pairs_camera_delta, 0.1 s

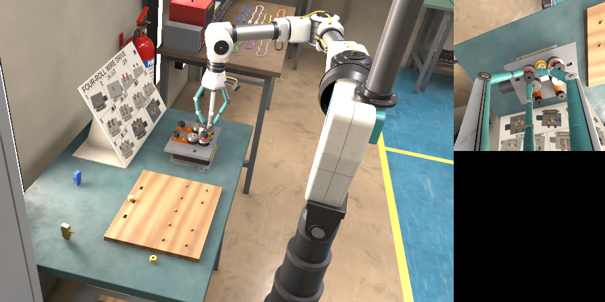R -62 -98 1525, -13 81 57, -85 20 -48, 31, tips 0 -22 199, 19 11 200, -19 11 199. Camera 918, 12 -81 -57

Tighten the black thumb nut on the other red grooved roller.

position x=+0 y=+0 z=+1 rotation rx=+4.3 ry=-26.1 rz=-18.0 grip=+1 thumb thumb_x=+0 thumb_y=+0 thumb_z=+0 index index_x=+0 index_y=+0 index_z=+0 middle middle_x=-1 middle_y=+0 middle_z=+0
